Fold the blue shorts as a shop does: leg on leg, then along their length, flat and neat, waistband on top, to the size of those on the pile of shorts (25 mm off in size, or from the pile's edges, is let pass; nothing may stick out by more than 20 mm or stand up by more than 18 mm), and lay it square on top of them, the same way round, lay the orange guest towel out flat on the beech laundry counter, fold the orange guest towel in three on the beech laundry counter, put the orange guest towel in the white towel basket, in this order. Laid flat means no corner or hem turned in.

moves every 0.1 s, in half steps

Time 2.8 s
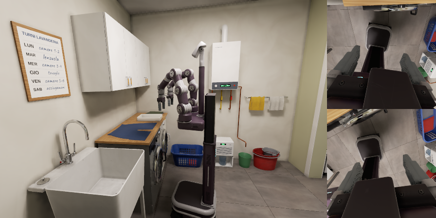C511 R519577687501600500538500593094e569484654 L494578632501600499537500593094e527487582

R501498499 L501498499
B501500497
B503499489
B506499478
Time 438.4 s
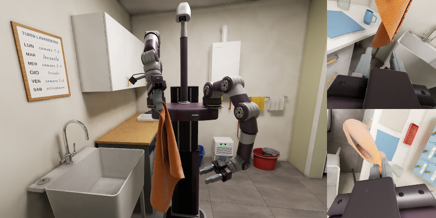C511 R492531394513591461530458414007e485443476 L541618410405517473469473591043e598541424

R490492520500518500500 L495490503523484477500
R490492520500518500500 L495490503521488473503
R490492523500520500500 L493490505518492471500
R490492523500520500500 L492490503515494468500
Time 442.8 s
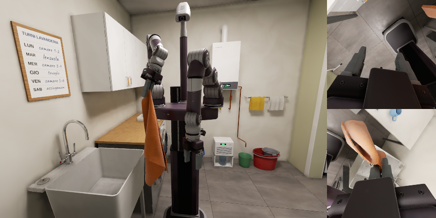C511 R474520428465590474429456445007e484439505 L531603413500600499446501584068e540478427

B498499496
B493497488
B488495479
L499496507500500500500 B482493470
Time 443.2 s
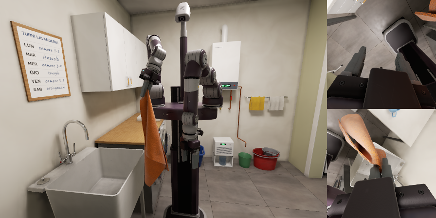C511 R471520433464590475427456448007e483439510 L526604417500600499450500587068e537478430

B477491461
B473489453
L499498504 B469488446
B464486439
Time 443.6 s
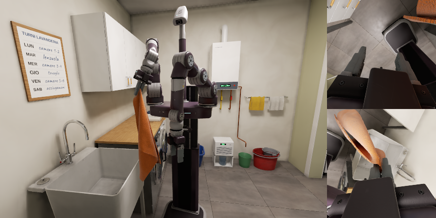C511 R458520456461590480420456459007e482439528 L511603432500600500463500593068e524478441

R501498501 B461485433
B458485427
B455484422
B453483420
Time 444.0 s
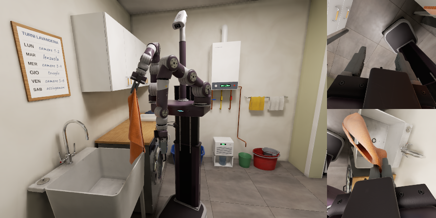C511 R446520493458590489413456477007e484439556 L492603457500600500484500599068e508478463

B451482417
B451483415
B450482414
B450482415
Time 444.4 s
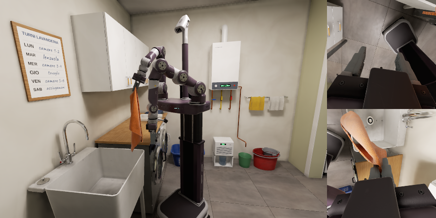C511 R442520537457590500410457499007e495439589 L478603491500600500508500600068e495478492

B451482416
B452483417
B454484422
B456484426
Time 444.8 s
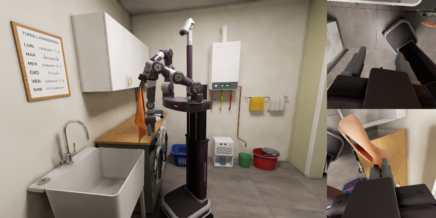C511 R448520578458590510412457520007e512439617 L473603526500600500531500595068e489478523

B460485431
B463486436
B467488442
B471489450
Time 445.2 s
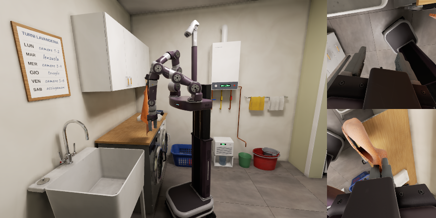C511 R460520608460590517417456536007e530439635 L474603552499600500548501588068e490478548

B475490458
B480492466
B486494475
B491496484
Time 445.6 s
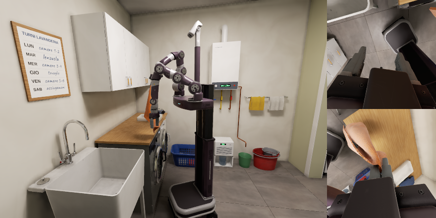C511 R468520623462590521421456543007e541439644 L477603565499600500556501583068e493478561

B496498492
B501494493
B505485487
B508472476
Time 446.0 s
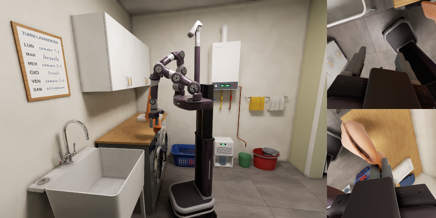C511 R467520627462590523423456545007e542439648 L475603570499600501558500581068e491478567

B511460466
B513450457
B514443451
B515438446
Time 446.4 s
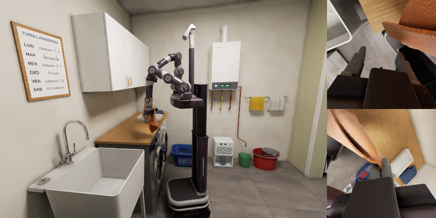C511 R461520662466590527429457555007e539439668 L461603604499600500568500573068e479478594

B515437445
B515438445
B515441449
B513448455
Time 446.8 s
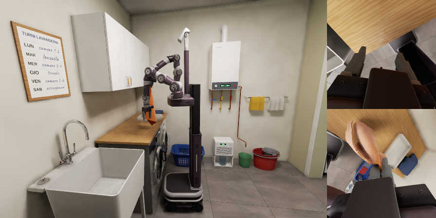C511 R460520700470590532438456565007e538439695 L452603643499600500579500562068e467478631

B511456462
B509467471
B506480482
hold
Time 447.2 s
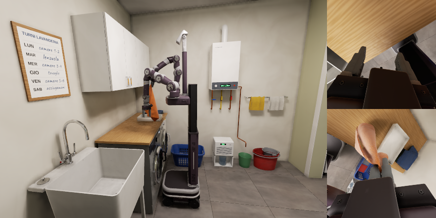C511 R462521720473590534443457570007e540439711 L449603663499600500583501556068e463478652

hold
hold
hold
R502500507500500500500
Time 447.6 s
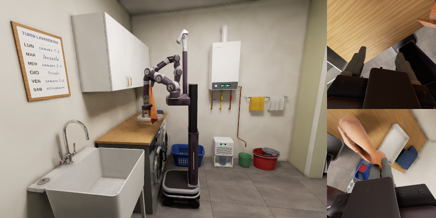C511 R462520717473590534443456570007e540439711 L449603661499600501583500556068e463478653

hold
hold
hold
hold
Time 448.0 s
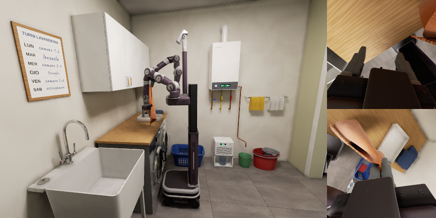C511 R462520718473590534443456570007e539439711 L449603662499600500583500556068e463478653

hold
hold
hold
hold
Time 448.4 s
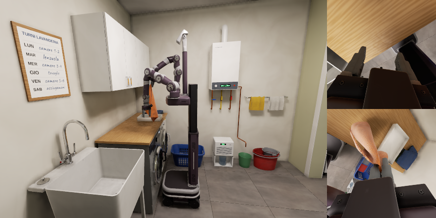C511 R462520718473590534443456570007e539439711 L449603662499600500583500556068e463478653

hold
hold
hold
hold
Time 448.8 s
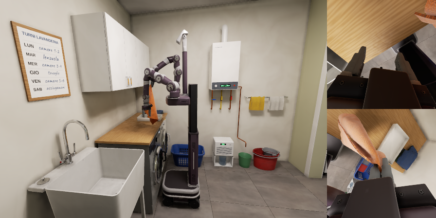C511 R462520718473590534443456570007e539439711 L449603662499600500583500556068e463478653

hold
hold
hold
hold
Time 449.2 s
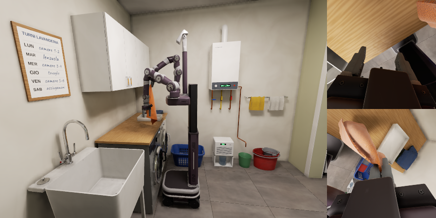C511 R462520718473590534443456570007e539439711 L449603662499600500583500556068e463478653

hold
hold
hold
hold
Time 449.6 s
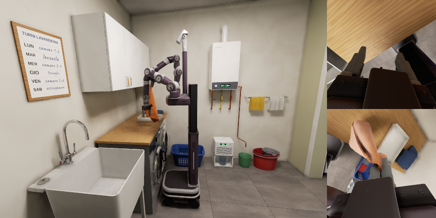C511 R462520718473590534443456570007e539439711 L449603662499600500583500556068e463478653

hold
hold
hold
hold
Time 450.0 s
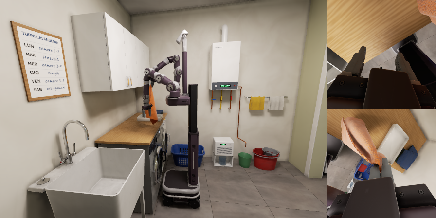C511 R462520718473590534443456570007e539439711 L449603662499600500583500556068e463478653

hold
hold
hold
hold
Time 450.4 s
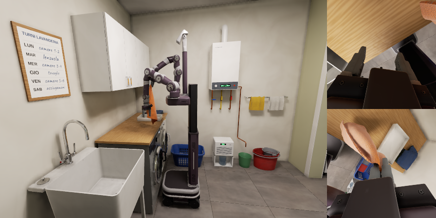C511 R462520718473590534443456570007e539439711 L449603662499600500583500556068e463478653

hold
hold
hold
hold
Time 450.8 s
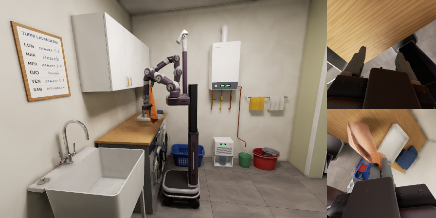C511 R462520718473590534443456570007e539439711 L449603662499600500583500556068e463478653

hold
hold
hold
hold
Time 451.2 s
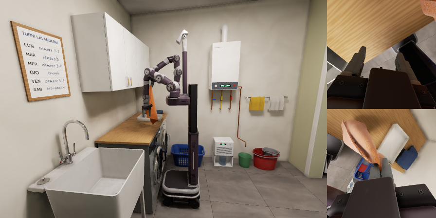C511 R462520718473590534443456570007e539439711 L449603662499600500583500556068e463478653

hold
hold
hold
hold
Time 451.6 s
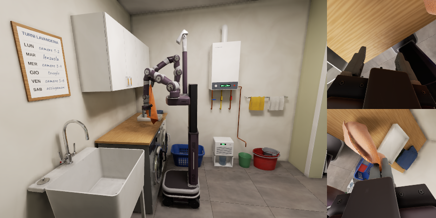C511 R462520718473590534443456570007e539439711 L449603662499600500583500556068e463478653

hold
hold
hold
hold
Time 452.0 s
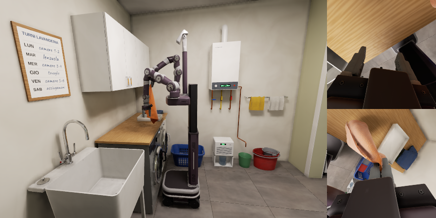C511 R462520718473590534443456570007e539439711 L449603662499600500583500556068e463478653

hold
hold
hold
hold
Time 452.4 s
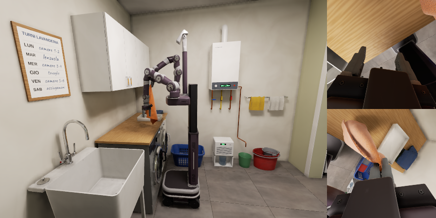C511 R462520718473590534443456570007e539439711 L449603662499600500583500556068e463478653

hold
hold
hold
hold
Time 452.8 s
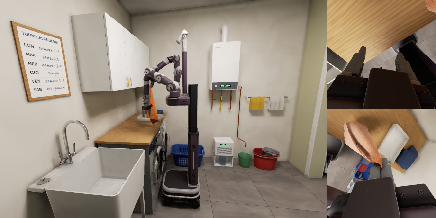C511 R462520718473590534443456570007e539439711 L449603662499600500583500556068e463478653

hold
hold
hold
hold
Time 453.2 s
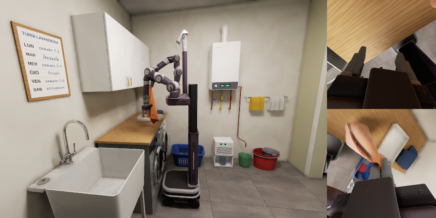C511 R462520718473590534443456570007e539439711 L449603662499600500583500556068e463478653

hold
hold
hold
hold
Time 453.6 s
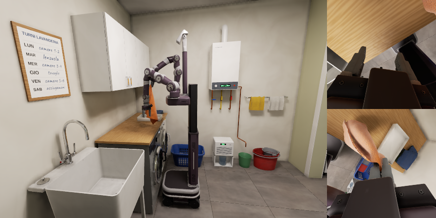C511 R462520718473590534443456570007e539439711 L449603662499600500583500556068e463478653

hold
hold
hold
hold
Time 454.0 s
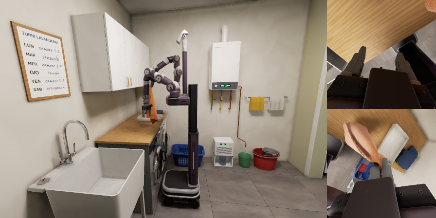C511 R462520718473590534443456570007e539439711 L449603662499600500583500556068e463478653

hold
hold
hold
hold
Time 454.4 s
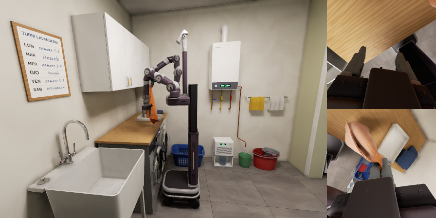C511 R462520718473590534443456570007e539439711 L449603662499600500583500556068e463478653

hold
hold
hold
hold
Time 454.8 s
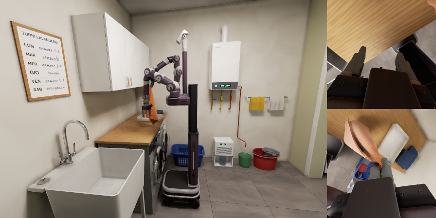C511 R462520718473590534443456570007e539439711 L449603662499600500583500556068e463478653

hold
hold
hold
hold
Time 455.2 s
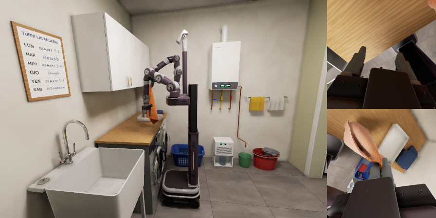C511 R462520718473590534443456570007e539439711 L449603662499600500583500556068e463478653

hold
hold
hold
hold
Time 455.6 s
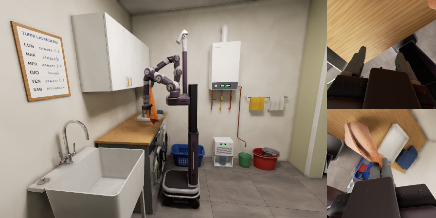C511 R462520718473590534443456570007e539439711 L449603662499600500583500556068e463478653

hold
hold
hold
hold
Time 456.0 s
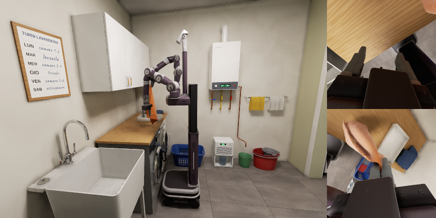C511 R462520718473590534443456570007e539439711 L449603662499600500583500556068e463478653

hold
hold
hold
hold
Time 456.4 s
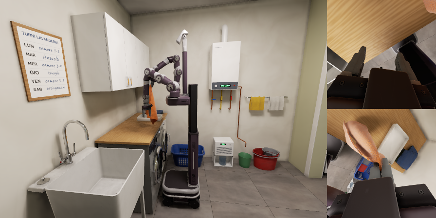C511 R462520718473590534443456570007e539439711 L449603662499600500583500556068e463478653

hold
hold
hold
hold
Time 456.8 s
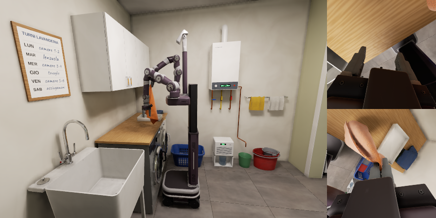C511 R462520718473590534443456570007e539439711 L449603662499600500583500556068e463478653

hold
hold
hold
hold
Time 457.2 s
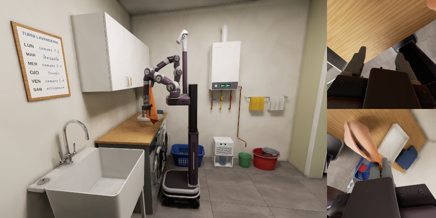C511 R462520718473590534443456570007e539439711 L449603662499600500583500556068e463478653

hold
hold
hold
hold
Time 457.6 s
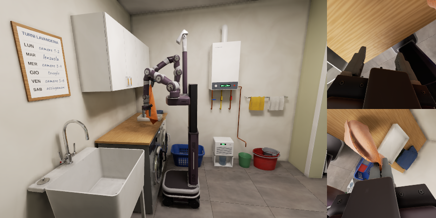C511 R462520718473590534443456570007e539439711 L449603662499600500583500556068e463478653

hold
hold
hold
hold
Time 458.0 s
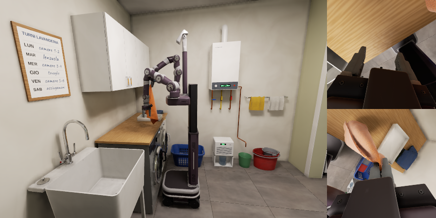C511 R462520718473590534443456570007e539439711 L449603662499600500583500556068e463478653

hold
hold
hold
hold
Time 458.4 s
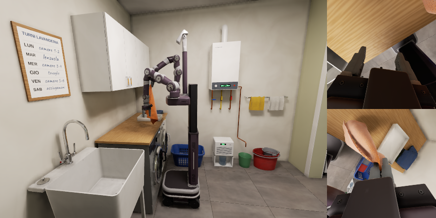C511 R462520718473590534443456570007e539439711 L449603662499600500583500556068e463478653

hold
hold
hold
hold
hold
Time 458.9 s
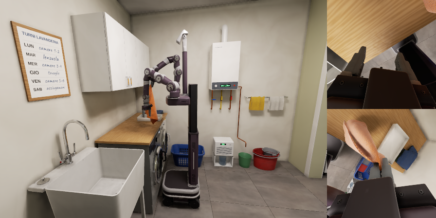C511 R462520718473590534443456570007e539439711 L449603662499600500583500556068e463478653

hold
hold
hold
hold
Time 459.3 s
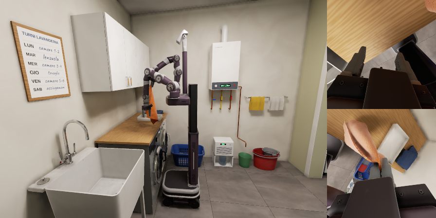C511 R462520718473590534443456570007e539439711 L449603662499600500583500556068e463478653

hold
hold
hold
hold
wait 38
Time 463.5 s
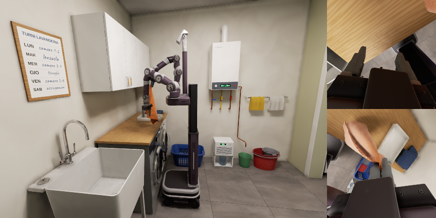C511 R462520718473590534443456570007e539439711 L449603662499600500583500556068e463478653

hold
hold
hold
hold
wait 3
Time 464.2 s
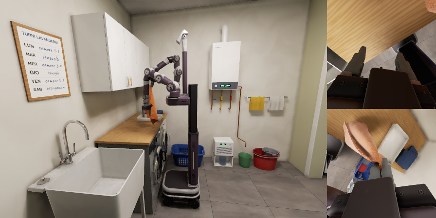C511 R462520718473590534443456570007e539439711 L449603662499600500583500556068e463478653

hold
hold
hold
hold
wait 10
